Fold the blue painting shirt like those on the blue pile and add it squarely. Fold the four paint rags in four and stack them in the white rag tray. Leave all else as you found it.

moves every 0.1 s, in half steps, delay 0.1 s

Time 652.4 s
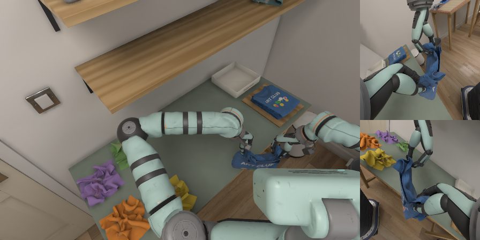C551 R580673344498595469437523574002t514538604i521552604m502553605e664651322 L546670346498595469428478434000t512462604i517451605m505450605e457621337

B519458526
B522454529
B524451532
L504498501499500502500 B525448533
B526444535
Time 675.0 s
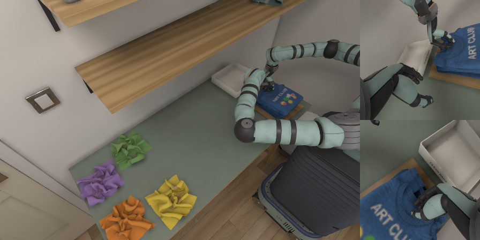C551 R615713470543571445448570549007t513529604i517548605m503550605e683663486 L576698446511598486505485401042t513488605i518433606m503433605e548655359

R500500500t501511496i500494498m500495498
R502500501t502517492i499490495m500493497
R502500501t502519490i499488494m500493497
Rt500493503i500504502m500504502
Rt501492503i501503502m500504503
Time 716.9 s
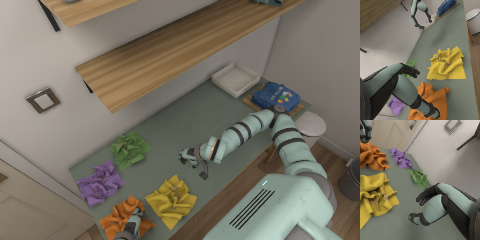C551 R494688345500600500416500553030t513518604i518561605m504561605e577653371 L448698290500600509496509400080t513510603i518410604m504410605e425688200

hold
hold
hold
hold
hold
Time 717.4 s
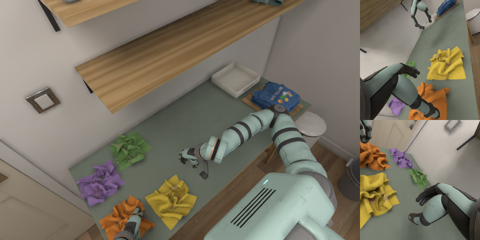C551 R494688345500600500416500553030t513518604i518561605m504561605e577653371 L448698290500600509496509400080t513510603i518410604m504410605e425688200

hold
hold
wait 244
R505504494500494500500t500501500i500499500m500499500 L503506503t500495501i500505501m500503500
R506514490500488500500t500503500 L505514507497502500500t500487502i500512502m500508501
R507522482500482500500t501509498i499495499m500497499 L509522511t500483501i500516501m500513500
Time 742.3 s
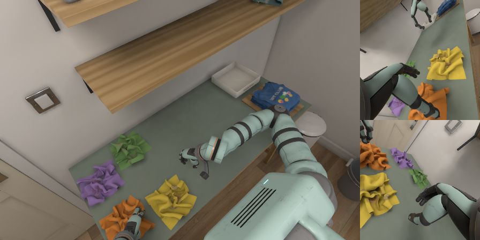C551 R494689344500600500414500551029t513518604i518560605m504561605e578655371 L448700290501600508496508400080t513508603i518413605m504412605e426689201

R508530478500476500500t500503500i499499500m500499500 L513530513497502500500t500485500i500513500m500512500
R511536475500472500500t500498500i500501500 L516534516494502500500t500488500i500511500m500512500
R510540472500468500500i500502501 L520534517494502500500t499488500i500512500m500512500
R508540472500466500500 L525532513496504502500t500492500i500512500m500512500
R505538473500468500500 L531528510t500495500i500505500m500512500e520528522
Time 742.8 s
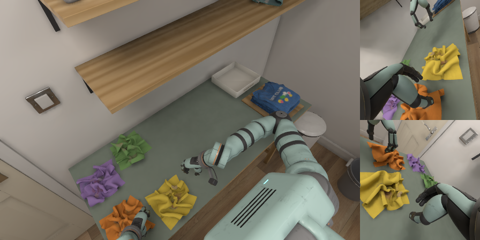C551 R496700338500600500404500527027t513520604i518560605m504560605e583664369 L452709295501600504493504400041t513486604i518434605m504431605e429695206

R502536473500468500500 L538522508497502500500t500497500i500505500m500505500e522530521
R499534473499468502500 L543520505497502500500t500497500m500505500
R498530475499468502500 L546520502497502500500t500497500
R498530475500468500500 L546522502497504500500t500497499i500503499
R496534473500468500500 L541524503t501487498i500509498m500505499
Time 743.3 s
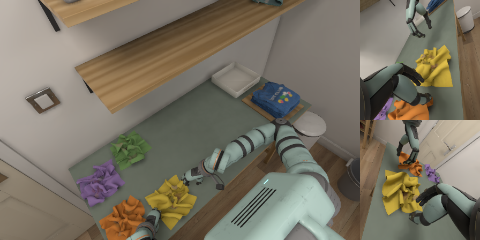C551 R496710331500600500400500496028t513519604i518560606m504560605e584671367 L463716297500600501491501400028t513481604i518441605m504441605e435702211

R493538474500468500500 L537526505t500499500i500502500m500501500
R494542476500474500500 L532528506t500492498i500504499m500503499
R495544478500482500500 L525526505t499505501i500495501m500498500
R496542483500490500500 L520520504
R497536487 L513514503
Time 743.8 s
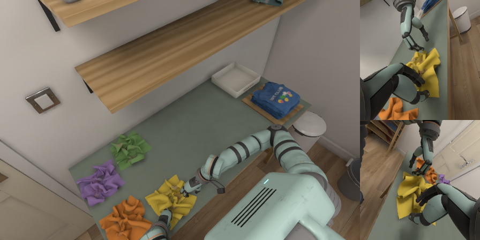C551 R494722325500600500404500473028t513519604i518560606m504560605e582678364 L471724299500600501490501400019t513476604i518444605m504443605e441708213

R500520494 L507506501
R500504497
L501498498
hold
hold
hold
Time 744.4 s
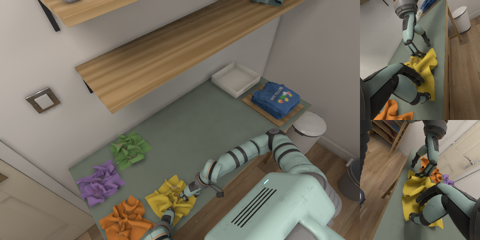C551 R494726324500600500404500472028t513519604i518560606m504560605e582680363 L473726299500600501490501400025t512480604i518442605m504441605e442709213

hold
L498498499
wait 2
L501496498
hold
R501500498 L501500498
R501506498 L501506498
R501510498 L501508498
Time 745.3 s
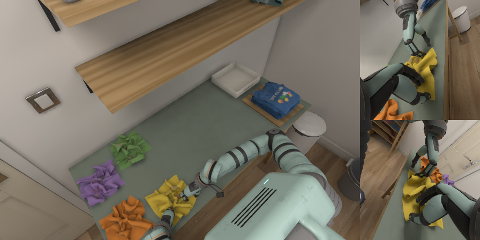C551 R494727324500600500404500472028t513519604i518560606m504560605e582681363 L472727299500600501490501400025t512480604i518442605m504441605e442709212

R500510497 L502510501
R498508499 L502510501
R500508500 L501510498
R501510498 L501510498
R500510497 L500510500
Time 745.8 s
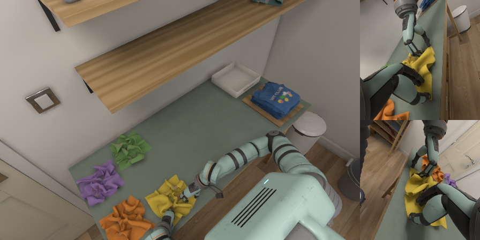C551 R494730324500600500404500472028t513519604i518560606m504560605e582683362 L472730299500600501490501401025t512480604i518442605m504441605e444709211

R500506497 L500506500
R501504498
L500504500
Ri501501500 Lt501500500
hold
Rt500500501m500501501 Li500499500
Rt500504500i500496500m500496500 Lt501496500i500504500m500504500
hold
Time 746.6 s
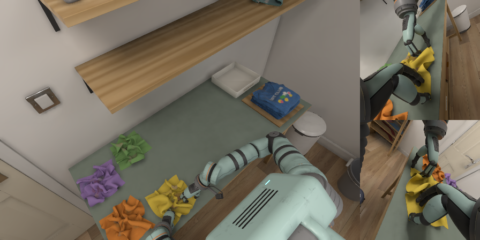C551 R494731324500600500404500472027t513519605i518559605m504559605e582683361 L472731299500600500490500400025t512480604i518442605m504442605e444709211

Rt500505500i500495500m500495500 Lm500504500
Rt500505500i500495500m500495500 Lt501500500i500505500m500504500
Rt500505500i500495500m500495500 Li500505500m500504500
Rt500505500i500494500m500495500 Li500505500m500504500
Rt500506500i500495500m500495500 Li500506499m500504500
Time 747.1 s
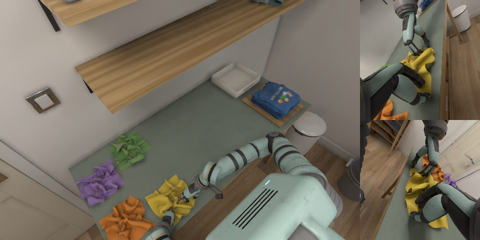C551 R493731323500600500404500472016t513524605i518555606m504551605e582683361 L472731300500600501490501400020t513481604i518447606m504449605e444709211

Rt500506500i500499499m500495500 Lt500499500i500502499m500504500
Rt500506500i500499499m500495500 Lm500504500
Rt500506500m500495500 Li500499500m500504500
Rt500507500m500495500 Lm500505500
Rt500504499m500495500 Lm500505500
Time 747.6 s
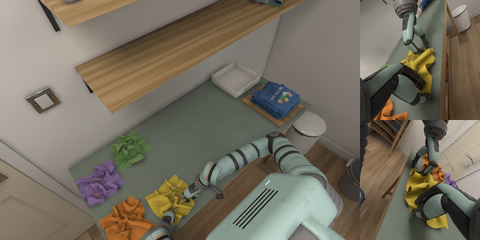C551 R494731323500600500404500472006t512530605i518553605m504544605e582683361 L472731299500600500490500400016t512480604i518449605m504455605e444709211

Rt500502499m500495500 Lm500505500
Rt500505499m500498500 Lm500505500
Rt501510497i500496499m500499499 Lm500505500
Rt501516495i500493498m500498498 Lt501493499i500502499m500500499
Rt502518493i499492497m500497497 Lt501488497i499506498m500501498
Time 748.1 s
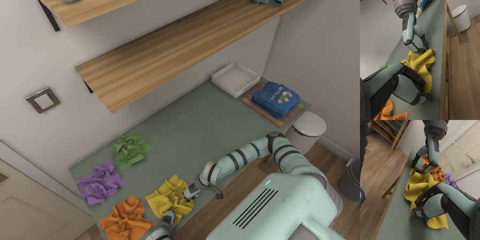C551 R494731324500600500404500472000t513533605i518550604m503542605e582683361 L472731300500600500490500401012t512480604i518449605m504461605e444709211

Rt501516494 Lt502483496i499509497m500502498
L500502500500500500500
Ri500496499
Lm500502500
hold
Lt501494498i500504499
Lm500502499
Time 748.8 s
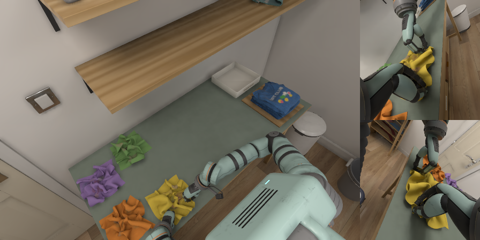C551 R494731324500600500404500472000t513535604i517549604m503542605e582683361 L472731300500600500490500401000t513468602i517456604m503463603e444709211

Lt501493498
Li500505499m500502499
hold
Lm501503499
Lt501492498i500505498
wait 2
Li499506498
Lt500492497
hold
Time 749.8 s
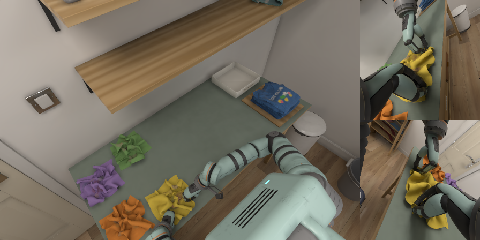C551 R494731324500600500404500472000t513535604i517549604m503542605e582683361 L472731300500600500490500401000t513468603i517456604m504465603e444709211

hold
R500496500 L500496500t501491497
R499488502 L499488502
R499478502t501513495 L500476503
R500470503m501495498 L502470504
R502466504 L502468504i500507497
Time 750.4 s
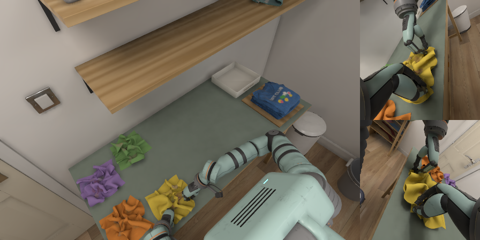C551 R493727324500600500404500472000t513536604i518549604m503543605e582680363 L472727301500600500490500400000t514467603i517456605m504465603e442709214

R500468503 L502468504
R500474503 L502474504
R500482503 L500480503
R500490500 Le501502508
hold
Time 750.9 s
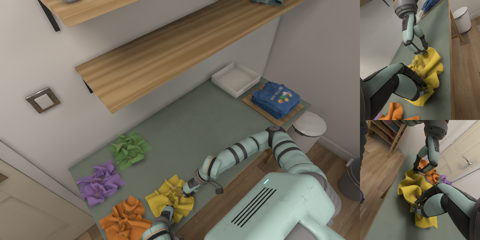C551 R493722325500600500404500472000t514536604i518549604m504543605e581677365 L472722302500600500490500400000t514467603i518456604m504465603e441708218

hold
hold
R502490507500502500500 L500488503500498500500
R503480515500504500500 L498478509500496500500
R505470522500506500500 L493468515500494500500
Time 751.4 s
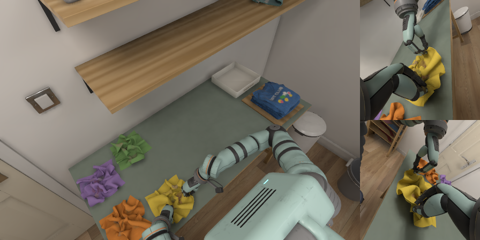C551 R493720327500600500404500474000t514536604i518549604m504543605e582675365 L472719303500600500491500400000t514467603i518456604m504465603e440708220

R507462529500508500500 L492460519500490500500
R509454536500512500500 L493452520500488500500
R510450537500512500500 L495446522500488500500
R512448536500512500500 L497444519500488500500
R510448535500512500500 L500446516500488500500
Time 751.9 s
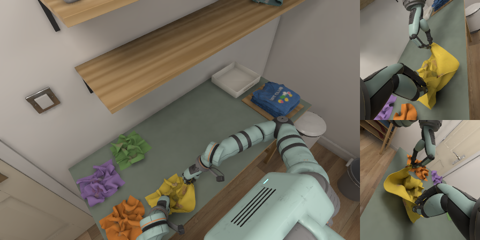C551 R495708337500600500401500484000t514536604i518549604m504543605e587665369 L470707308500600500502500400000t514467603i518456604m504465603e435703233

R511448533500512500500 L504446511500488500500e488470552
R516446531500510500500 L506446508500488500500e485466552
R517446530 L510444506500490500500e478456552
R515446528500496500500 L513444506500494500500e475446552
R517444527500492500500 L515444504500494500500e473438551
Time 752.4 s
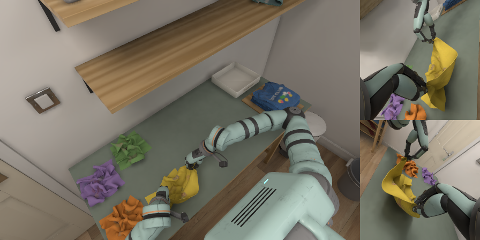C551 R499693346500600500401500489000t514536604i518549604m504543605e593653370 L472692311500600500512500401000t514467603i518456604m504465603e429691248

R519444527500492500500 L516444503500492500500e474432549
R519442527501492498500 L519444503500492500500
R519442524501494498500 L520444504500494500500
R520442522500494500500 L520444504500494500500
R520444522500494500500 L517444504500494500500e493426536
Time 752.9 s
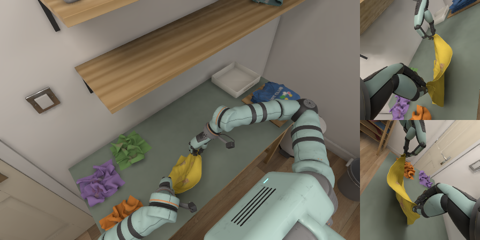C551 R504678354500600500402500482000t514536604i518549604m504543605e599643369 L476677313499600500519500402000t514467603i518456604m504465603e422668261

R520444522500494500500 L519444505
R522444521500496500500 L520446504500496497500
R521446518500496500500 L519450505
R518454515 L516456506500498500500
R514464512 L513464503e509466518
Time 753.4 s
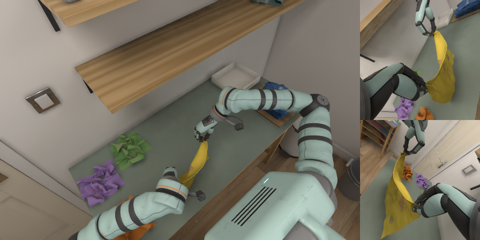C551 R510664360500600500402500478000t514536604i518549604m504543605e603636367 L482664316500600500522500402000t514467603i518456604m504465603e423649268

R509474508500498500500 L510474501500498500500e508482512
R505484504 L504486498e503494505
Le500502500
hold
hold
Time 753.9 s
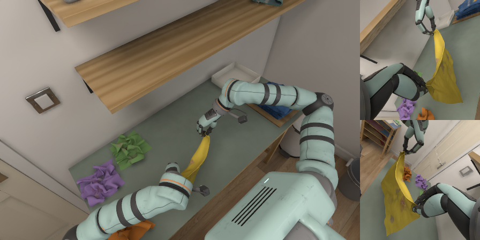C551 R511661362500600500403500477000t514536604i518549604m504543605e604634366 L483661316500600500523500403000t514467603i518456604m504465603e424646270

hold
hold
R500498494
hold
hold
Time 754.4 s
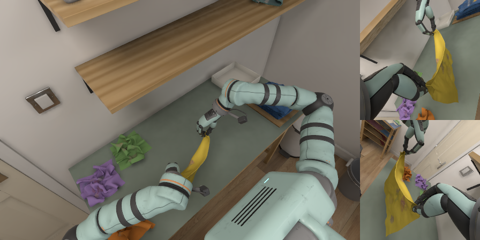C551 R511661361500600500403500477000t514536604i518549604m504543605e604634366 L483661316500600500523500403000t514467603i518456604m504465603e424646270

hold
R500496497
hold
hold
hold
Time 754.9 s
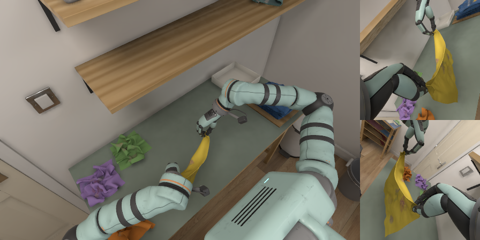C551 R511661361500600500403500477000t514536604i518549604m504543605e604634366 L483661316500600500523500403000t514467603i518456604m504465603e424646270

hold
hold
hold
hold
hold
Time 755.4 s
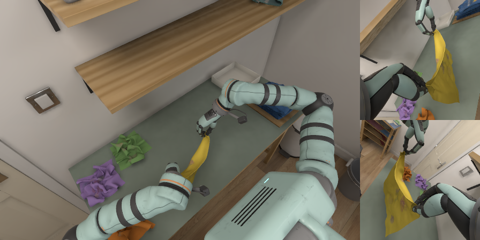C551 R511661361500600500403500477000t514536604i518549604m504543605e604634366 L483661316500600500523500403000t514467603i518456604m504465603e424646270

hold
hold
hold
hold
hold
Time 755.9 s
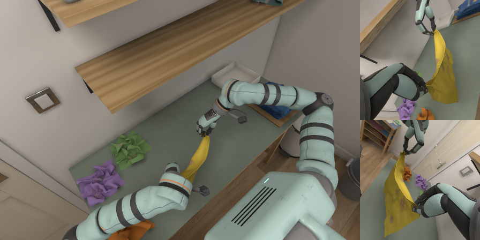C551 R511661361500600500403500477000t514536604i518549604m504543605e604634366 L483661316500600500523500403000t514467603i518456604m504465603e424646270

hold
hold
hold
hold
hold
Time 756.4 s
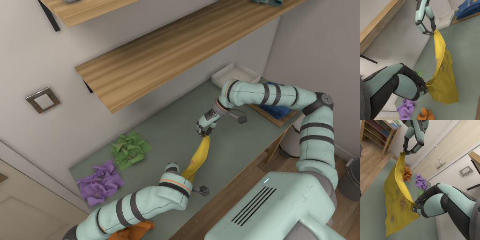C551 R511661361500600500403500477000t514536604i518549604m504543605e604634366 L483661316500600500523500403000t514467603i518456604m504465603e424646270

hold
hold
hold
hold
R510498498 L508498496
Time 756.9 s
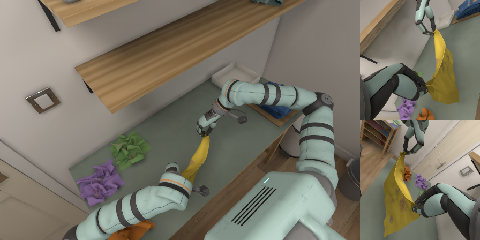C551 R511661361500600500403500477000t514536604i518549604m504543605e604634366 L483661316500600500523500403000t514467603i518456604m504465603e424646270

R521498500 L521500497
R529500503 L530500499
R532502509 L531504503
R530510514 L525514511
R523518519501500498500 L516524518
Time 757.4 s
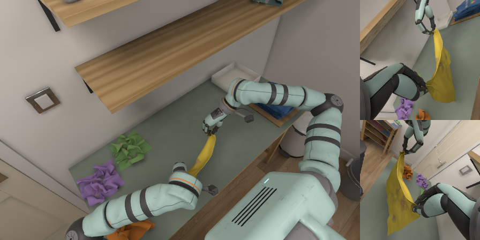C551 R518663364500600500403500477000t514536604i518549604m504543605e611633363 L490663318500600499523500403000t514467603i518456604m504465603e428644275

R509526523 L502528520e509554508
R498530524 L489530519e504564498
R485526521 L477528518e502562491
R473522519 L470522517e500560484
R467520517 L467518517
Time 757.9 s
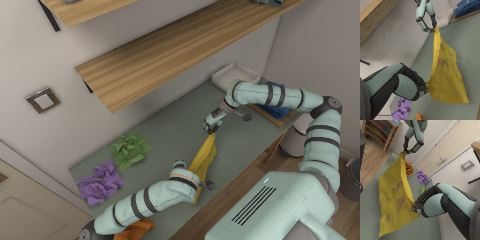C551 R517671371500600500403500477000t514536604i518549604m504543605e609638364 L486671324500600499523499403000t514467603i518456604m504465603e429658274

R465518517 L465518517
R463518519 L465520517
R465520517 L467522517
R467522517 L470524517e511558483
R470524517 L470524517
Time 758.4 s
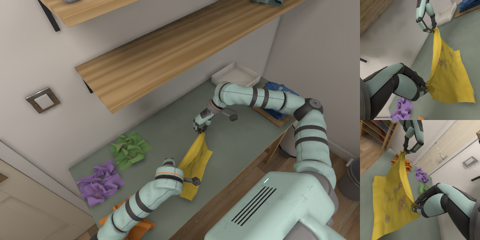C551 R507677377501600500403500477000t514536604i518549604m504543605e599644369 L476678329500600499523499403000t514467603i518456604m504465603e430672269

R470526517 L472524515
R472524515 L470524514
R472526515 L472526515
R472526515 L473526514
R472526515 L473526514
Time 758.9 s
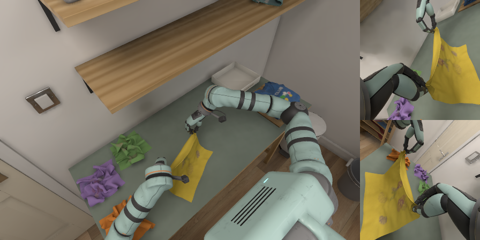C551 R499685382501600500403501477000t514536604i518549604m504543605e590650370 L468686334500600499523499403000t514467603i518456604m504465603e433682265

R472526515 L472526515
R472526515 L474526515e512528486
R472526515 L474526515503500500500
R472526515 L472526515
R472528515 L472526515
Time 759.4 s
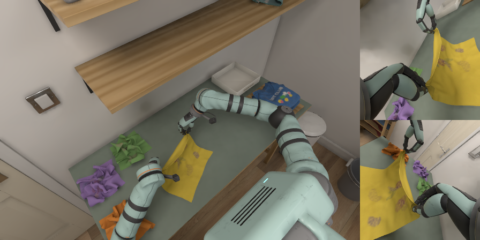C551 R490694387501600500403500477000t514536604i518549604m504543605e581656371 L460694339500600500523500403000t514467603i518456604m504465603e435689261

R472526515 L474526515
R472526515 L474528515
R474526515 L473528514
R474526515 L473526514
R476524513 L476524513
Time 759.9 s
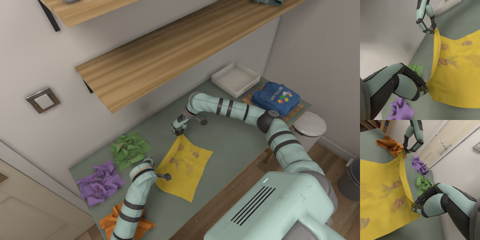C551 R483702392501600500403500477000t514536604i518549604m504543605e571661370 L453703344500600500523500403000t514467603i518456604m504465603e435691258

R478522510 L480522512
R484516507 L484516507
R489510507 L489510504
R496504502
hold
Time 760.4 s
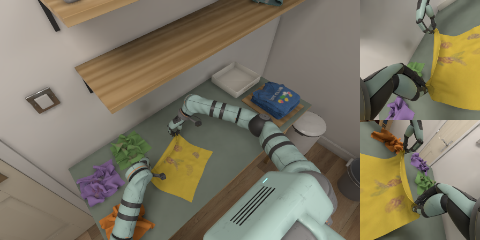C551 R478707394500600500403500477000t514536604i518549604m504543605e565663369 L449707347500600500523500403000t514467603i518456604m504465603e435691258

L501496498
hold
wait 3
R501494498
hold
hold
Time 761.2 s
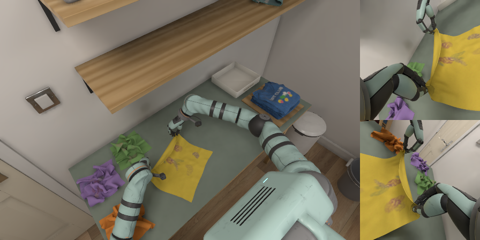C551 R478707394500600500403500477000t514536604i518549604m504543605e565663369 L449707347500600500523500403000t514467603i518456604m504465603e435691258

hold
R500498497
R504498495 L504496495
R511496493 L511498493500498500500
R519496493502496501500 L522498490
R527498489500494500500 L532498487500496500500
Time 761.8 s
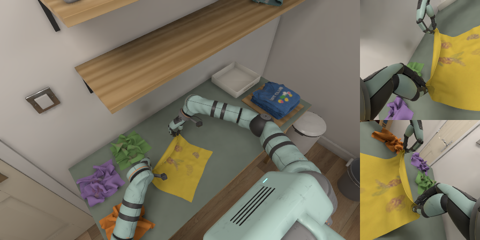C551 R480707394500600501403500476000t514536604i518549604m504543605e568663369 L451707346500600500524500403000t514467603i518456604m504465603e436692258

R534500487500494500500 L537500484500494500500
R537504484500494500500 L541502482500494500500
R537504484500494500500 L542502481500496500500
R537504484500494500500 L542504481500496500500
R537506481 L542506478500494500500
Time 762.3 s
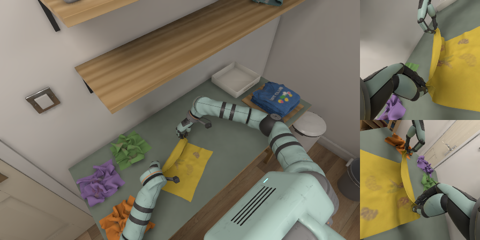C551 R490709390500600501404500471000t514536604i518549604m504543605e578665369 L462709342500600501528501404000t514467603i518456604m504465603e440696258

R535508480498496499500 L542506478
R535510480498496499500 L542508478500496500500
R535512480500496500500 L541510477
R534514479 L538512477498498499500
R532514480 L536514478
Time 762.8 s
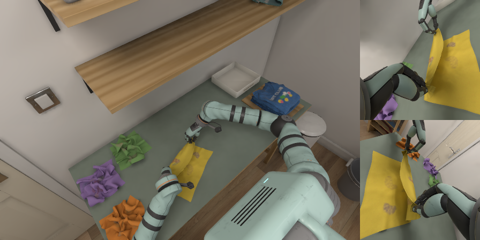C551 R500713386500600501405500468000t514536604i518549604m504543605e589666368 L473712336500600500532500405000t514467603i518456604m504465603e446702257

R531516482 L539516478500498500500
R533518483 L536518478
R531522482 L535522480
R527524483 L532526480
R523524485498498499500 L528528482
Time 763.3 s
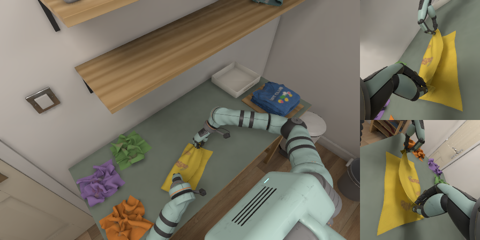C551 R509719382500600501405500468000t514536604i518549604m504543605e598668365 L484719331500600500533500406000t514467603i518456604m504465603e452707254

R519522487 L522526487
R515522492 L516524490
R511516493 L511520491
R505508494 L505512494
R501502496
